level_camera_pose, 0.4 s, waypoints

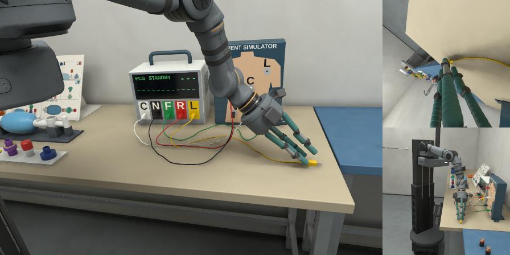R 281 398 614, 70 69 -18, -67 72 17, 26. Base. Camera 432, -4 43 90, 100 8 0
R570600403570569482433572517026 B500500500

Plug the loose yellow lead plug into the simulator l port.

R571602403570569483433572518000
